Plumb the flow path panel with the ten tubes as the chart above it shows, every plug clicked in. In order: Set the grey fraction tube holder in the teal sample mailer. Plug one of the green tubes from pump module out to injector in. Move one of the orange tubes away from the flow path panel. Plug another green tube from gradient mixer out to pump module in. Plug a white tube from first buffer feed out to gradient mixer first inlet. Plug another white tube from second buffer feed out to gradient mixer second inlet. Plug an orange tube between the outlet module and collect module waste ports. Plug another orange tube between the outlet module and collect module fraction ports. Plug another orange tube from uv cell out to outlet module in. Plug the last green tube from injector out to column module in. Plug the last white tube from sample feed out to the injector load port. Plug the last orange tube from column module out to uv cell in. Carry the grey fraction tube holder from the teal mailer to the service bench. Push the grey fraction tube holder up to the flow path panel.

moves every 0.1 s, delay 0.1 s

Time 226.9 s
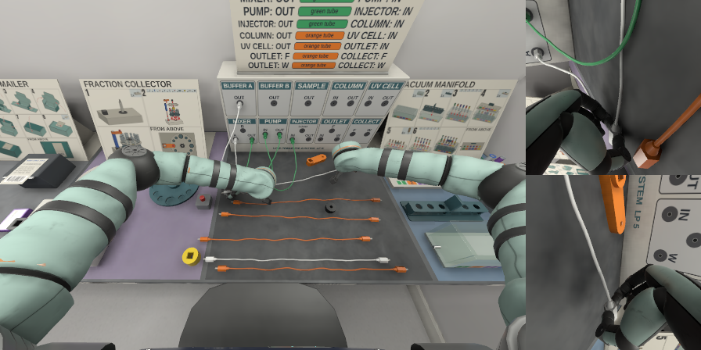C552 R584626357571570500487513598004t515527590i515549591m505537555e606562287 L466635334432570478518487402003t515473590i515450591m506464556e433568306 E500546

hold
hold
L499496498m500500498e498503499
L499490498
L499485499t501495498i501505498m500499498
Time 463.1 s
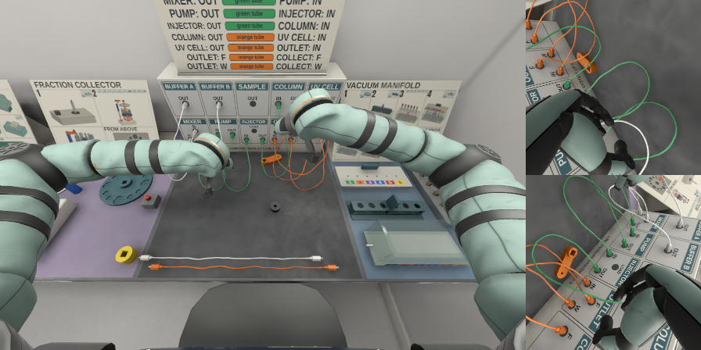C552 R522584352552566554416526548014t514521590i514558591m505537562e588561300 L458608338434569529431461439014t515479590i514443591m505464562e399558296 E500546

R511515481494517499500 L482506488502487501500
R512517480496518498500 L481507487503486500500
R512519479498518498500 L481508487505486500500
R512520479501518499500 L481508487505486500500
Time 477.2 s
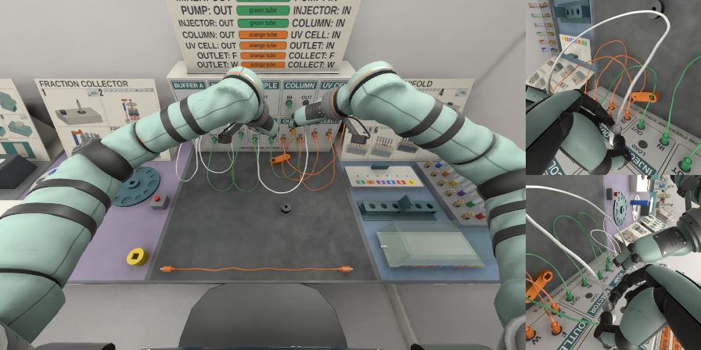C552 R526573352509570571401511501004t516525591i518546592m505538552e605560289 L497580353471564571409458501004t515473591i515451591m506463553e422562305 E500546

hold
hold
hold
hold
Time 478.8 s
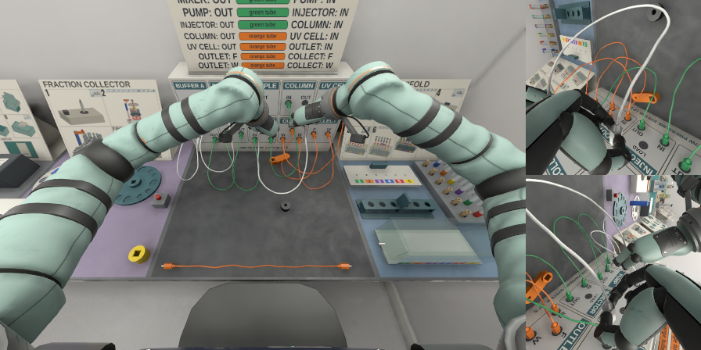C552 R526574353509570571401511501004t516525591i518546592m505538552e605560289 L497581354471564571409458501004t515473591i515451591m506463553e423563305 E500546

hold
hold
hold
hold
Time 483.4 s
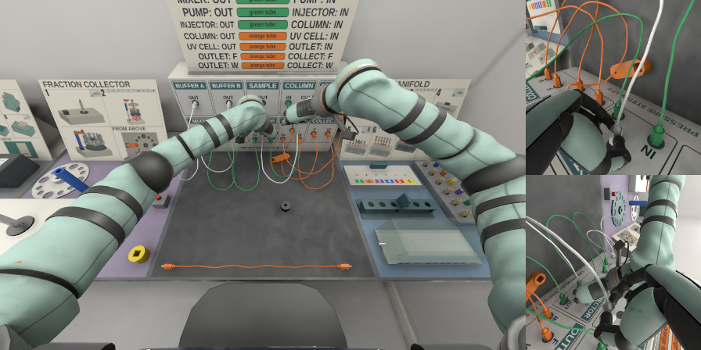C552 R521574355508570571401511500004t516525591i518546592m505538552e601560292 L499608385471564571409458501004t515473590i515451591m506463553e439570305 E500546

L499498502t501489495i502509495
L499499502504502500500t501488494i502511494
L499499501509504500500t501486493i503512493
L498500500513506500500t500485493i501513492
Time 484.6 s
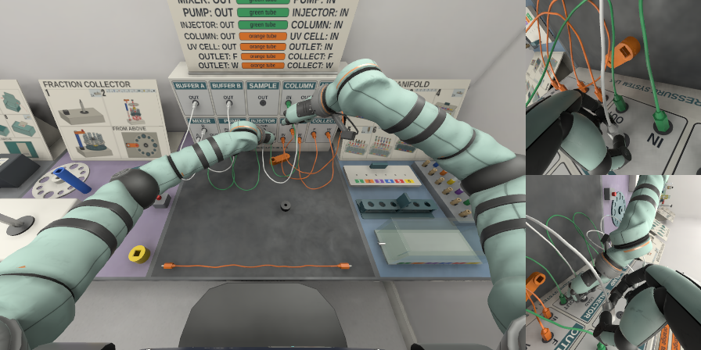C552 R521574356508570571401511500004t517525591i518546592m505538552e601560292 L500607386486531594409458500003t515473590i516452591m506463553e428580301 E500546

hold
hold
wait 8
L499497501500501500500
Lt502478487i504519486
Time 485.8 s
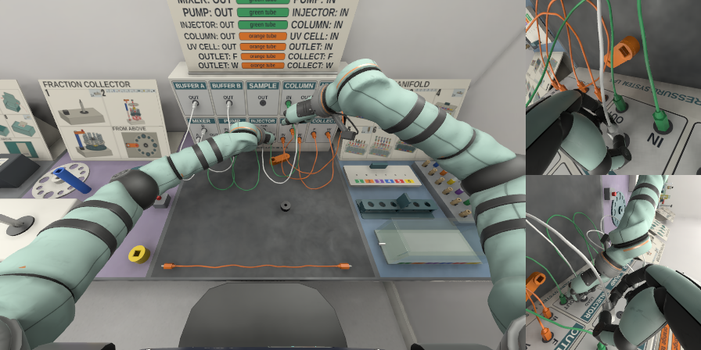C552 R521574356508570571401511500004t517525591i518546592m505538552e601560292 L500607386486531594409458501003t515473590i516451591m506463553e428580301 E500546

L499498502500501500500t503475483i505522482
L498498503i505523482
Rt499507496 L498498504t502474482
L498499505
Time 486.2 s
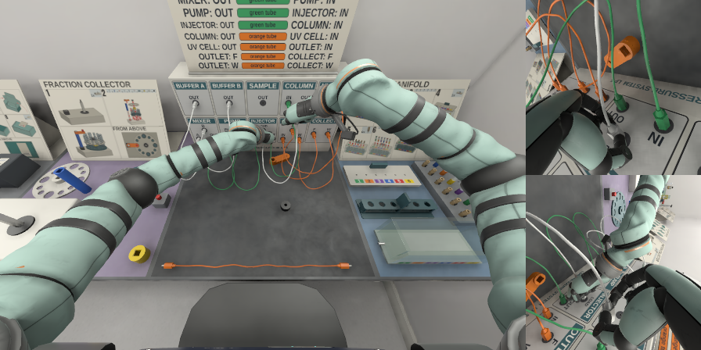C552 R521574356508570571401511500004t517525591i518546592m505538552e601560293 L500607387487531594409458502003t516473591i516451591m506463553e428579302 E500546

hold
L498499506500500501500
L498500507500500508500
L498500506500500515500
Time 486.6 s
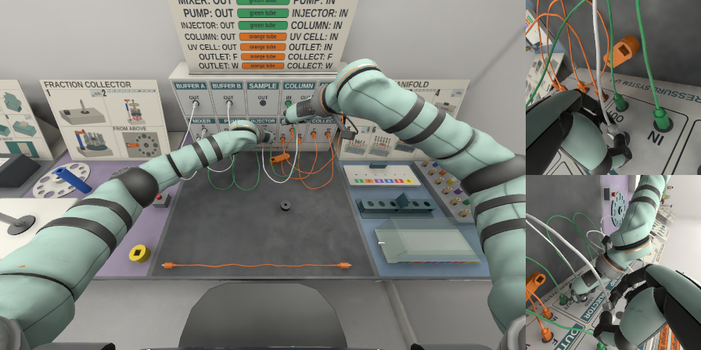C552 R521574356508570571401511500004t516525591i518546592m505538552e601560293 L500607387486531594412453502003t516472591i516451591m506463553e429578303 E500546

L498500506500500518500
L498500506500499519500
L498500507500499519500
L498500507500500517500
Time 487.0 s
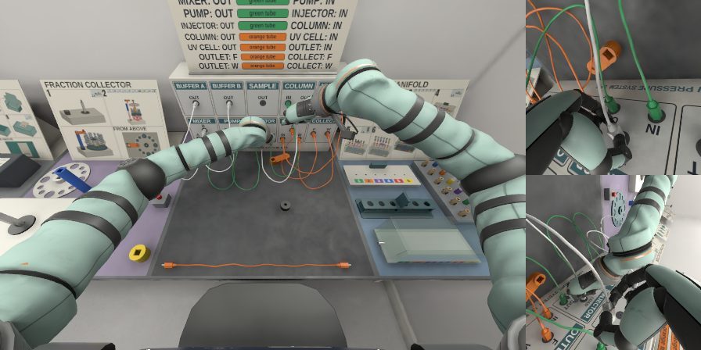C552 R521574356508570571401511500004t516525591i518546592m505538552e600561294 L499607388478525594428431502003t516472591i516451591m506463553e436573305 E500546

L498499505500500511500
hold
hold
hold
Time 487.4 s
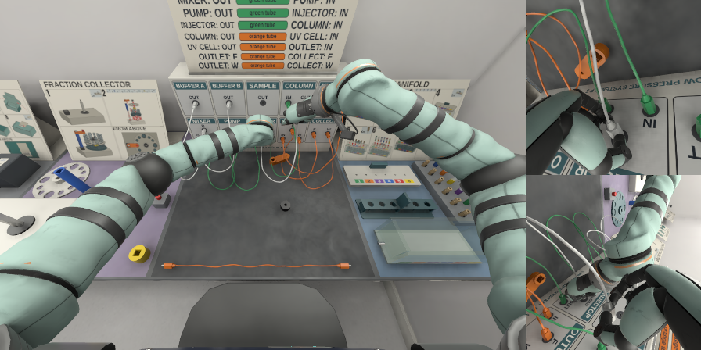C552 R521574356508570571401511500004t516525591i518546592m505538552e601560293 L499607388476523594435424502003t516472591i516451591m506463553e438572305 E500546

hold
hold
hold
hold
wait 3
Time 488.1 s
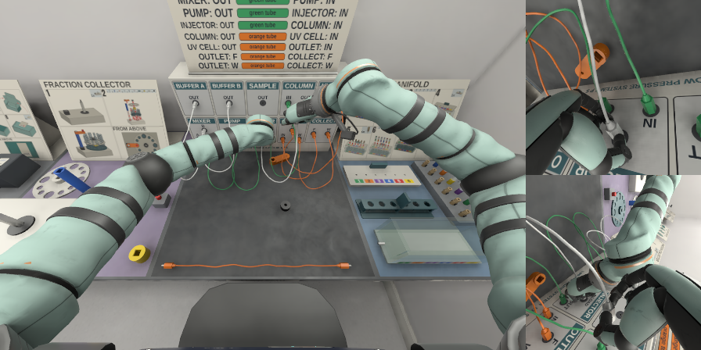C552 R521574356508570571401511500004t516525591i518546592m505538552e601560293 L499607388476523594435424502003t516472591i516451592m506463553e438572305 E500546

hold
hold
L499499500
hold
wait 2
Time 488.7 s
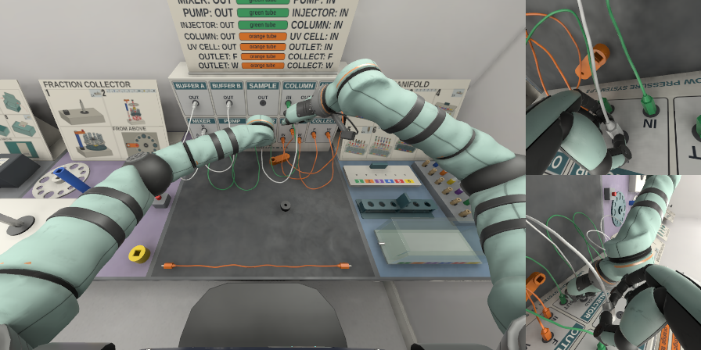C552 R521574356508570571401511500004t516525591i518546592m505538552e601560293 L499607387476523594435424502003t516472591i516451592m506463553e438572305 E500546

L499498499
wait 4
L499498499
hold
Lt503475481i506523480
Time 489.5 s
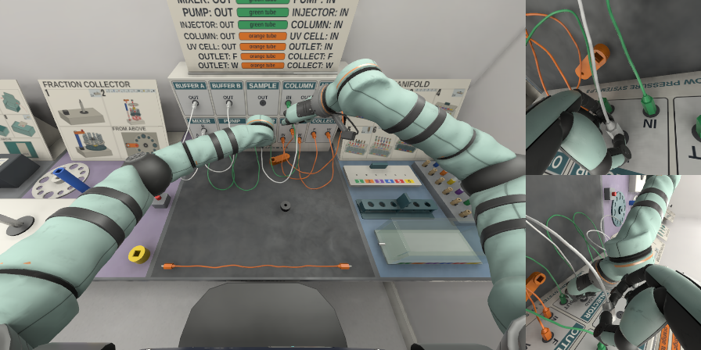C552 R521574355508570571401511500004t516525591i518546592m505538552e601560292 L499607387475523594435424502003t516472591i515451592m506463553e438572305 E500546

hold
Lt501482489i503517488
Lt500495498i501505498
Lt500501500i500499500
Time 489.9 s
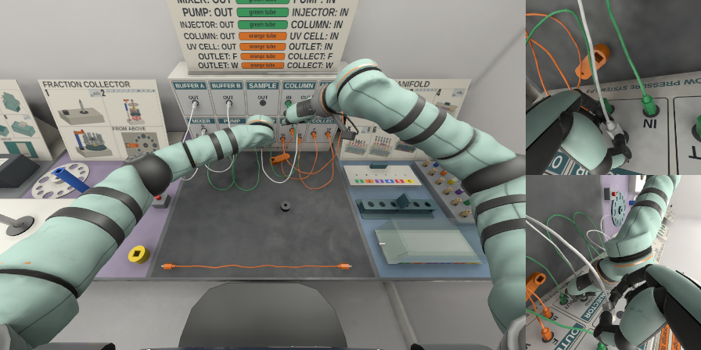C552 R521574355508570571401511500004t516525591i518546592m505538552e601560292 L499607387475523594435424502003t516472591i516451592m506463553e438572305 E500546

Lt500502500
Lt500503500i500498500
Lt500503500i500497500
Lt499505500i499494500m500501502
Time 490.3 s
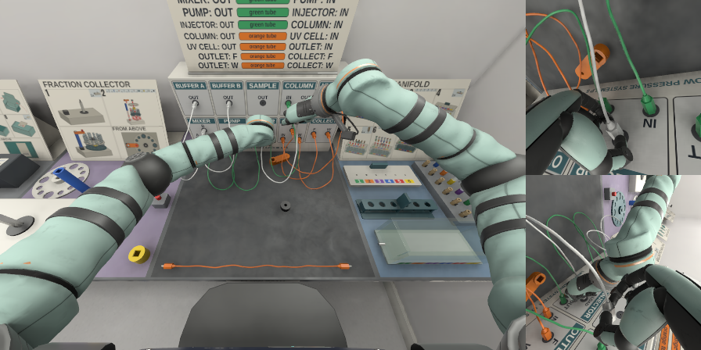C552 R521574355508570571401511500004t516525591i518546592m505538552e601560292 L499607387475523594435424502008t516475591i515448592m506463553e438572305 E500546

Lt499503500m500500505
Lt498501500i499497500m500501507
hold
Lm500500504
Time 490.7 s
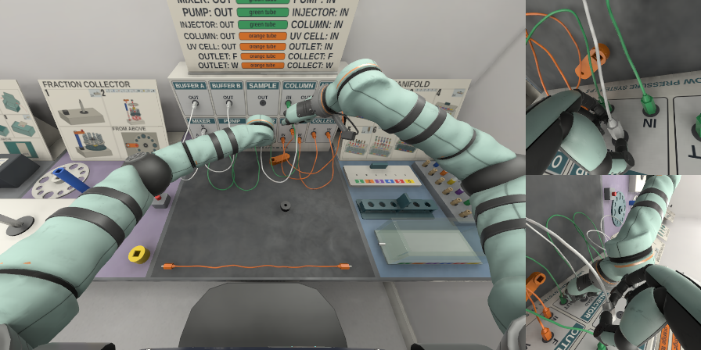C552 R521574355508570571401511500004t516525591i518546592m505538552e601560292 L499607387475523594435424502011t515477591i514444592m506464560e438572305 E500546

Li500501499m500500503
hold
L498499501500500498500t500499500
L498499501500500495500
L498499497500500492500
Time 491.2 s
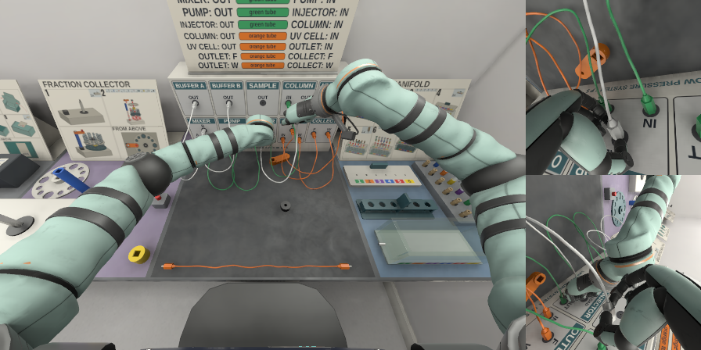C552 R521574355508570571401511500004t516525591i518546592m505538552e601560292 L499607388476524594432427502010t514477591i514445591m506464562e437572305 E500546

L498498493500500488500
L498498490501500485500
L499498488501499483500
L498498489501499483500
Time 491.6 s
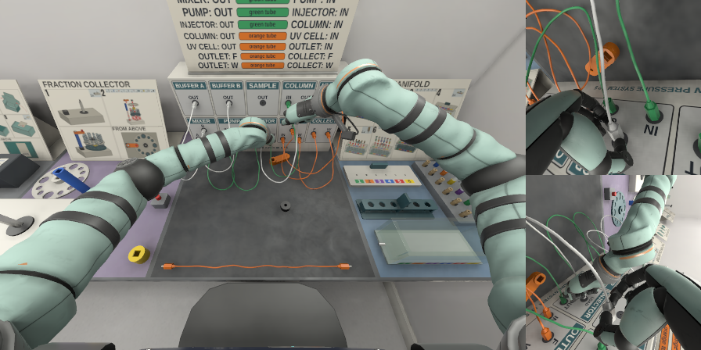C552 R521574355508570571401511500004t516525591i518546592m505538552e601560292 L499607384481528594418443501010t515476591i514445591m506464562e430577302 E500546

L499499491501500486500
L499499494500500490500
L499499496500500494500
hold
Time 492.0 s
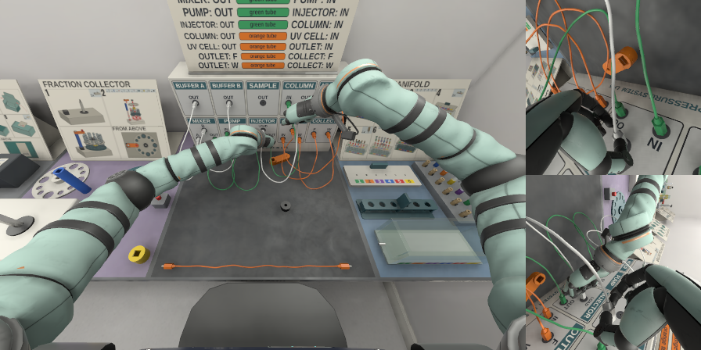C552 R521574355508570571401511500004t516525591i518546592m505538552e601560292 L499607382485531594410456500010t515476591i514445591m506464562e425581300 E500546

hold
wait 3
Lt500496499i500504500
L499499498
Lt500496500i500505501
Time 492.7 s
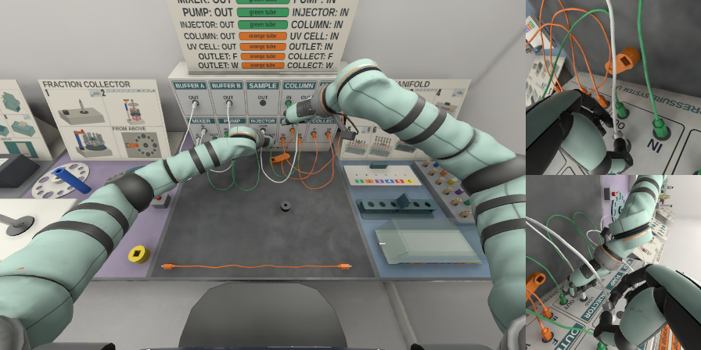C552 R521574355508570571401511500004t516525591i518546592m505538552e601560292 L499608382486531594410457500007t515475591i515447591m506464562e425581300 E500546

L499499499i500503500
hold
L500498500t500498500
L500498501t500501499i500503499
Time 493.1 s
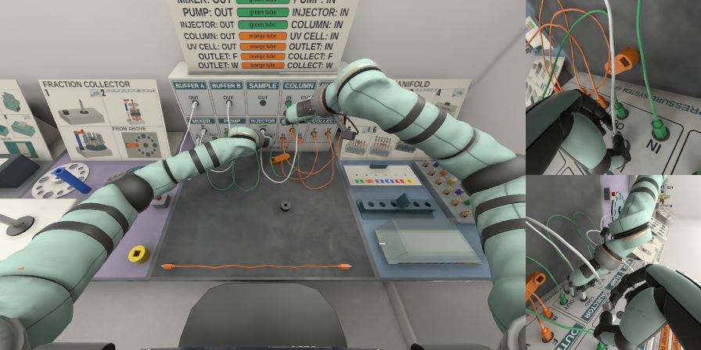C552 R521574355508570571401511500004t516525591i518546592m505538552e601560292 L499608382486531594410457500002t515471591i515450592m506464562e425581300 E500546

L500498502t501495496i502508496m500500498
L500497501t500499499i500501499m499500500
L500497500t500495499i500503499m500500498
L500497501t500494498i500504498m500500497
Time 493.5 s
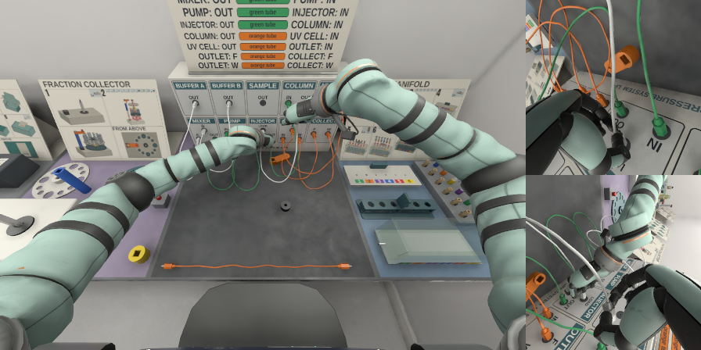C552 R521574356508570571401511500004t516525591i518546592m505538552e601560292 L499608382486531594410457500000t515470589i516453590m505464561e426581300 E500546

L500497502t500494498i501505498
L500498503t500495498m500500497
L499499504i501504498m500500497
L499500505t500496499
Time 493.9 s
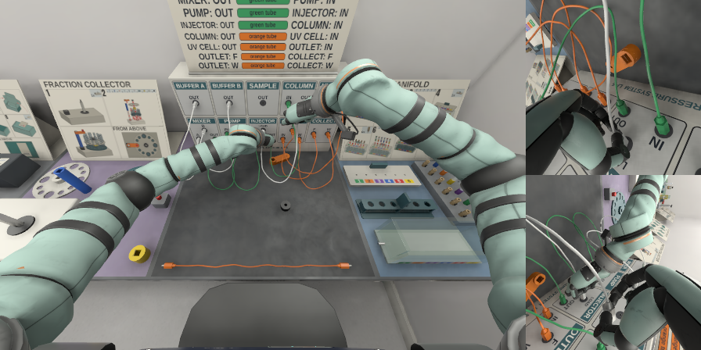C552 R521574356508570571401511500004t516525591i518546592m505538552e601560293 L499607383486531594410457500000t515470589i516452590m505464558e426580301 E500546

L498500506i500503499m500500497
Li501505499
Lt500494498i501506498
L499500506t500493497i501507497m500499498
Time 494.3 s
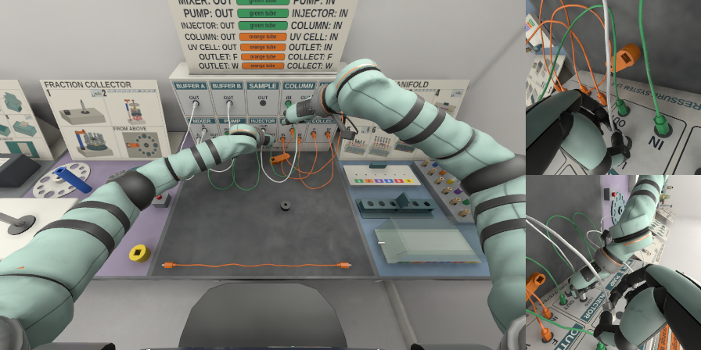C552 R521574356508570571401511500004t516525591i518546592m505538552e601561294 L499607384486531594410457500000t516470589i516452590m505464554e426580301 E500546

Lt500493498
hold
Lt500491497i501508497
Lm500499500
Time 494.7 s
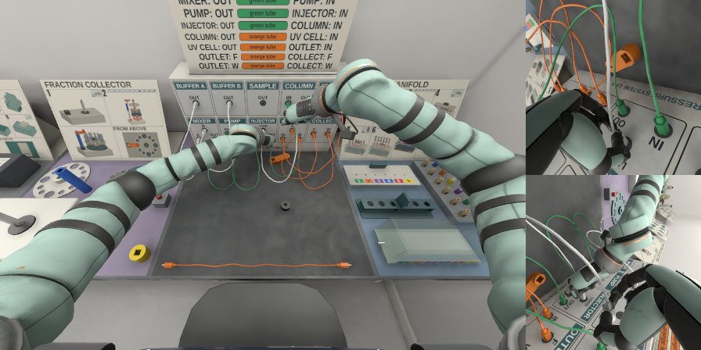C552 R521574356508570571401511500004t516525591i518546592m505538552e601561294 L499607384486531594410457501000t516470589i516453590m505463553e427580302 E500546

hold
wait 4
L498499506
L498499507
L498500508
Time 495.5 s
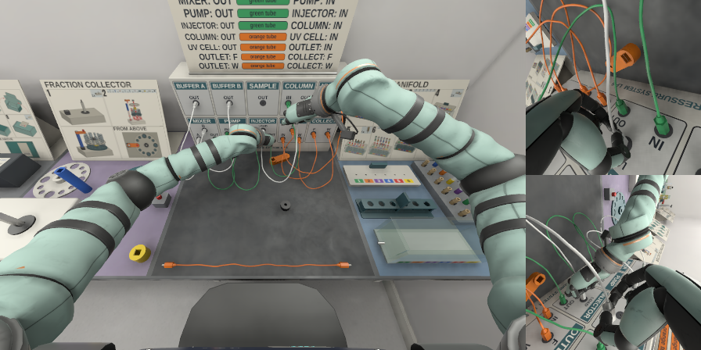C552 R521574356508570571401511500004t516525591i518546592m505538552e601561294 L499607384486531594410457501001t516470589i516453590m505462553e427580302 E500546

L498500509
L497500510
L497501511t500490496
L497501512t501489496i502509496
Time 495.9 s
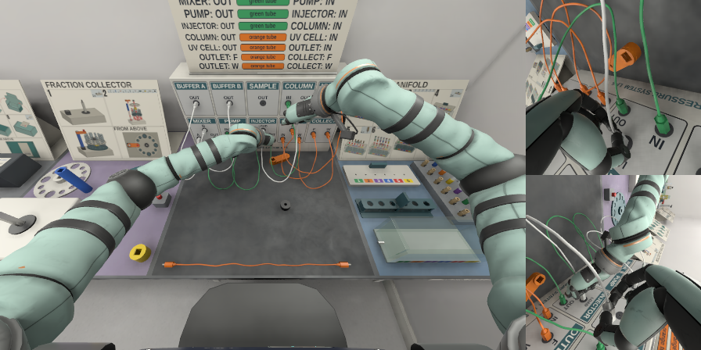C552 R521574357508570571401511500004t516525591i518546592m505538552e600561294 L499607385486531594410457501001t516471588i516453589m505462553e427580303 E500546

L497501512t501488496i502510496
L497502513t500487495i501511495
L497501510t500489496i500510495
hold
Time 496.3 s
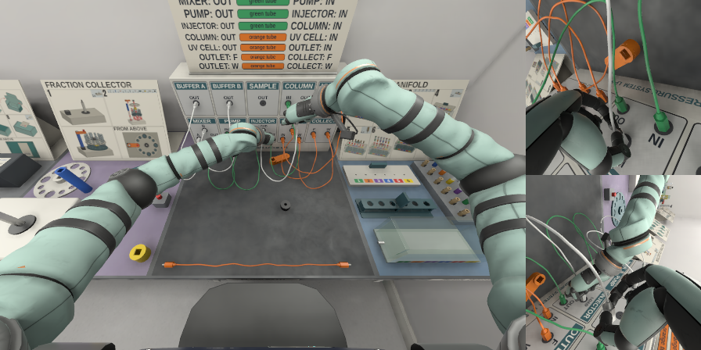C552 R521574357508570571401511500004t516525591i518546592m505538552e600561294 L499607386486531594410457501000t516470588i518452589m505462553e428580303 E500546

Lt500488496i500511495
hold
hold
hold
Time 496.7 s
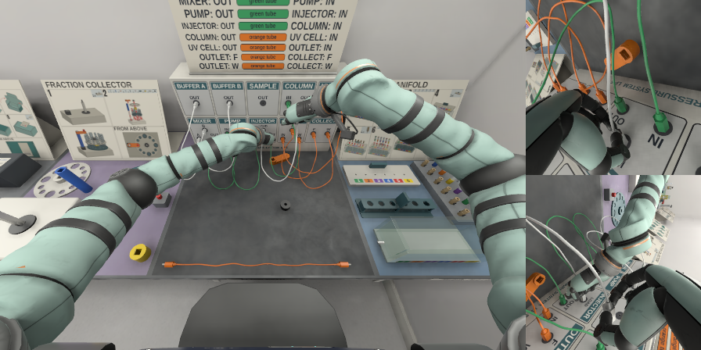C552 R521574357508570571401511500004t516525591i518546592m505538552e601561294 L499607386486531594410457501000t515470588i516452589m505462553e428580303 E500546

hold
hold
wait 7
Le501492504
Le499478509
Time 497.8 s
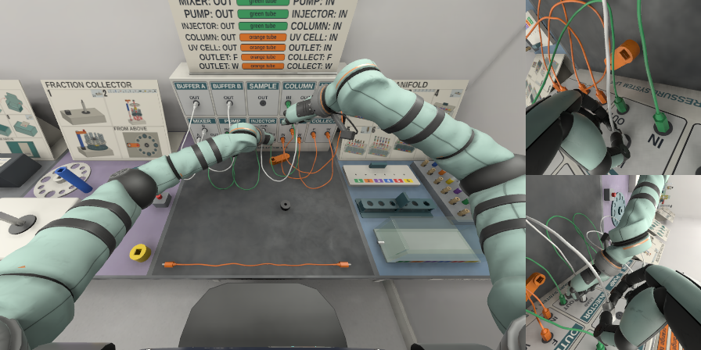C552 R521573356508570571401511500004t516525591i518546592m505538552e601561294 L499607386486531594410457501000t515470588i516452589m505462553e427579303 E500546

Le499466512
Le501461512
Le505461511
Le508462509
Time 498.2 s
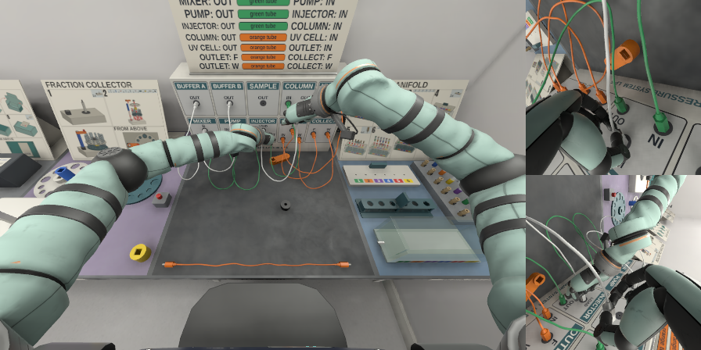C552 R521574357508570571401511500004t516525591i518546592m505538552e601561294 L500607386486530594410457501000t515470588i516452589m505462553e427564308 E500546

Le512464508
Le514466506
Lt501490496i502509496e516470504
R497500502 L497500508t500496499i500504499e511480502
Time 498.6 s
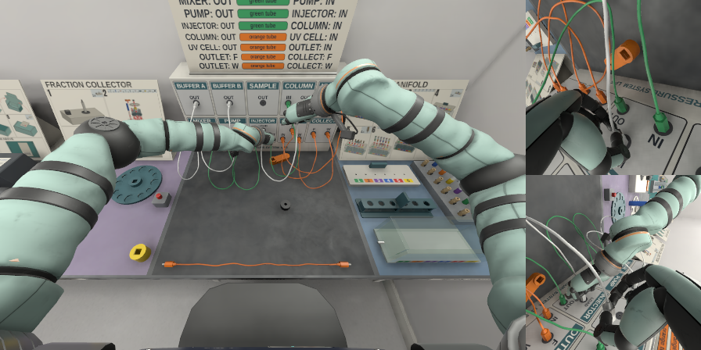C552 R521574356508570571401511500004t516525591i518546592m505538552e601561294 L500607386486530594410457501000t516470588i517452589m505462553e431550310 E500546

R494500502 L498499504t499500500i499500500e505491501
R488500502 L498499501t499502500i498499500e500497500
R482499501 L499498499i499497500e500499500
R477498499 L499497494t500503501e499498500
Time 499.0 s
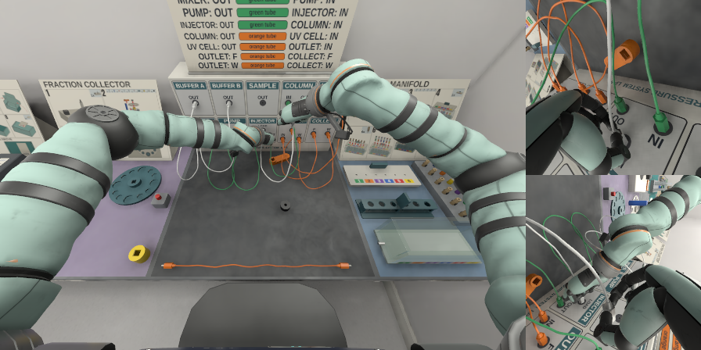C552 R517574356508570571401511500004t516525591i518546592m505538552e597560295 L499607384486531594410457501001t516471587i516452588m505462553e431548308 E500546

R472498499 L500495488499500499500t499507503i498492502m500500501
R469498501 L502489480496500499500t499506502i499493502m500501504
R468499505 L501483474492500500500i499494502m500502506
R472502513500501500500t500508496 L495478471487499500500t499502501m500501506
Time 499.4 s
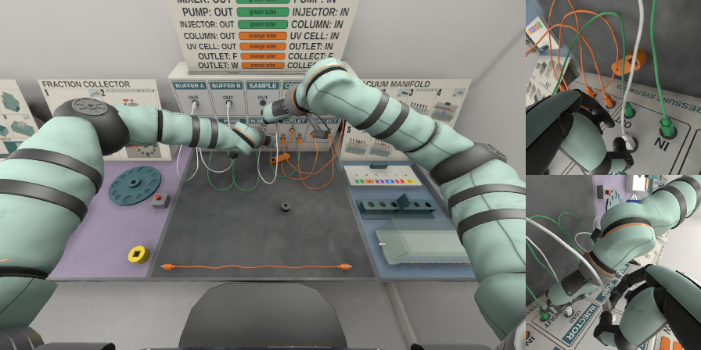C552 R504574358509570571401512500004t516525591i518546592m505538552e586560300 L500603377486537592410458503011t515477589i515444591m505463556e429541307 E500546

R479505522t501509495i500491495m500500501 L487476470483497500500m500500505
R488507528t500511494i500490493 L478478473482494501500t500501501e490456489
R496507531t501512493i501488492 L470483478483493501500i500499500m500500502e486464487
R500507530t501514492i501487491 L466486480487493501500t500501500e483470486
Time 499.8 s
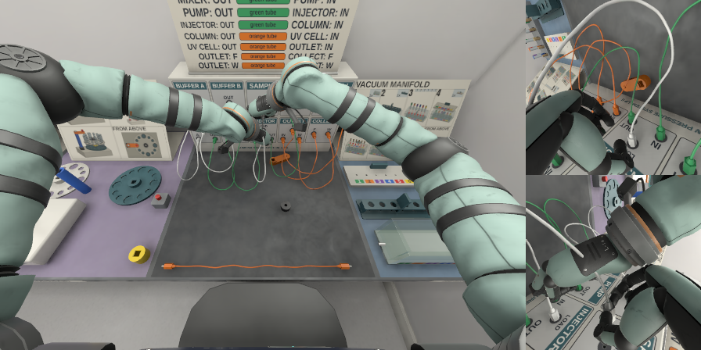C552 R498578372509571570401512501004t516525591i516546592m505538553e576561304 L489595364479559578409458507013t514478590i514443591m505463562e423523303 E500546

R501505527t501515491i502486490 L466487480491493501500m500500501e481477486
R501503523 L469489481495493501500e480485487
R501501518 L474491484498494501500e481489488
R501500512 L481493488499496501500
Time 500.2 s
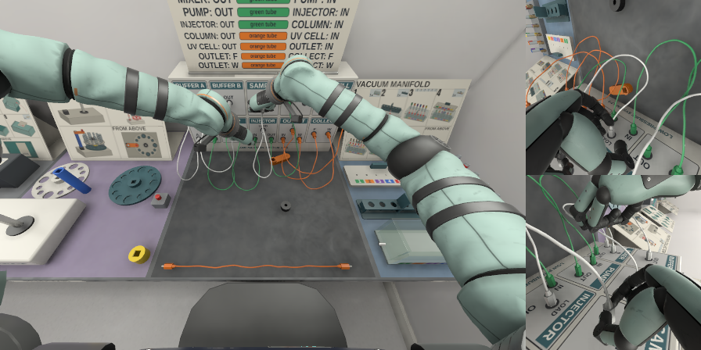C552 R498580381509571570401512501004t517525591i516546592m505538553e571561305 L476591357472564572409458502014t514479590i514442591m505463562e414515297 E500546

R501499507t500514492i502487491 L489495492499498500500
Rt499509495i501491495m500500499 L495497496
Rt499506496i501493496
hold
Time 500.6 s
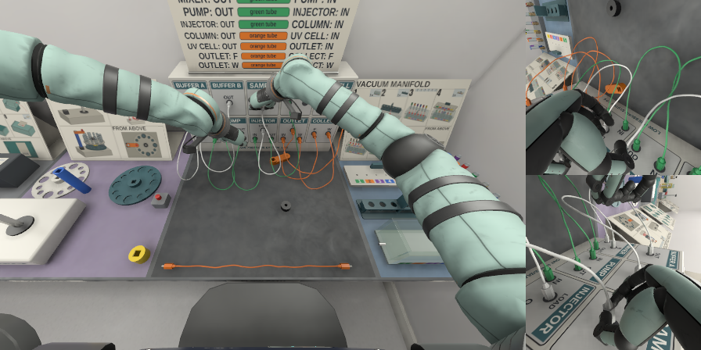C552 R498580383509570570401512501004t516525591i516546592m505538552e569561305 L474590356471564571409458501014t514479590i514442591m505463562e411514295 E500546

hold
L500498499500499500500
hold
hold
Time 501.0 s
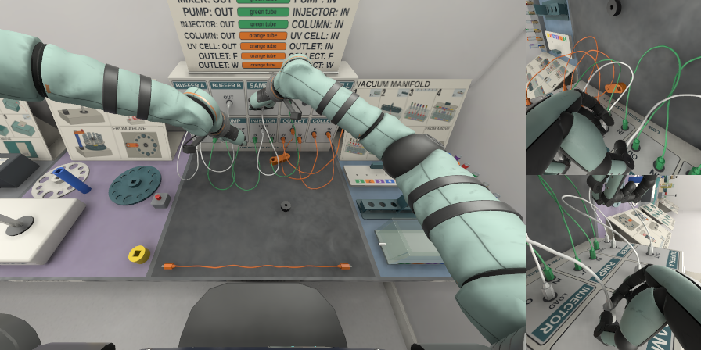C552 R498580383509570570401512501004t516525591i516546592m505538552e569561305 L474590356470564571409458500014t514479590i514442591m505463562e411514295 E500546

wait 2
R501498499
R501498500
R500498500
hold
R500498500
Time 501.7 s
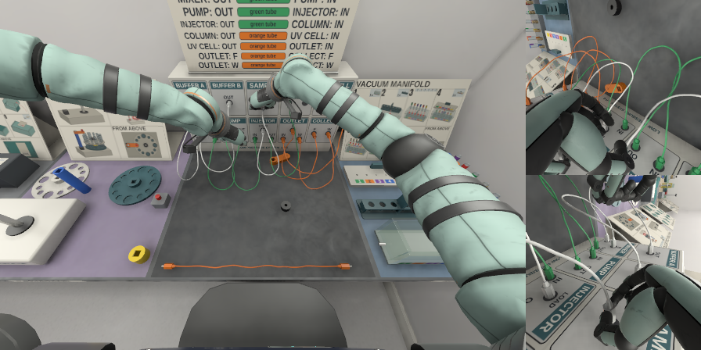C552 R498580383509570570401512501004t516525591i516546592m505538552e569561305 L474590356470564571409458500014t514479590i514442591m505463562e411514295 E500546

R500498502
R500498502
R501498502500499500500
R502498502500496500500
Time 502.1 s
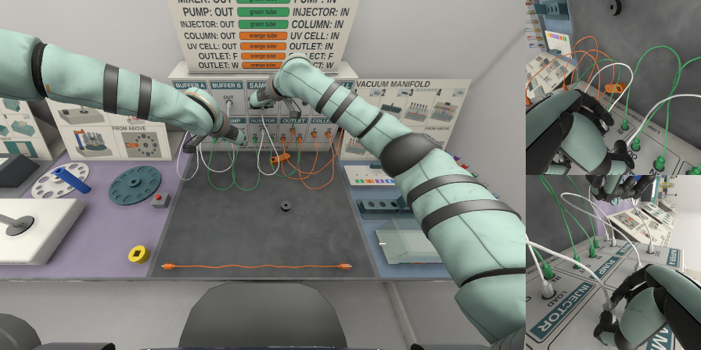C552 R498580384509570570401512501004t516525591i516546592m505538552e568560306 L474590356470564571409458500014t514479590i514442591m505463562e411514295 E500546

R502498502500494500500t498508496i501491495m500500501
R502498502504495500500t498509496i502489494
R501499501510498500500t498511495i502488493
R502500501514499499500t499512494i503487492
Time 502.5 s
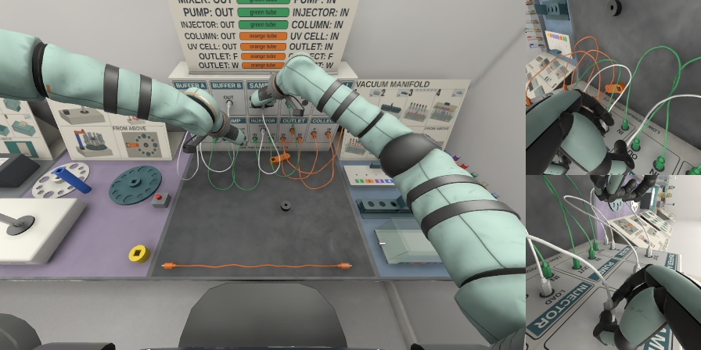C552 R498579385504565576401512495004t517525591i516546592m505538553e570562306 L474590356470564571409458500014t514479590i514442591m505463562e411514296 E500546

R501500501516498499500t499514492i503486490
R501500501517498500500t499515492i503485490
R501499501517498500500
R501498501515498500500
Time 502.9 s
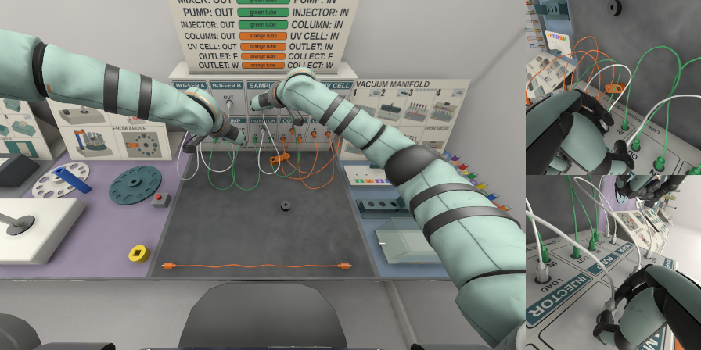C552 R498579386502545589401514496004t517525591i516546592m505538553e574569303 L474590356470564571409458500014t514479590i514442591m505463562e411514296 E500546

R501499500512498500500
R501499500507499500500 L500499499
R501499501503500500500
hold
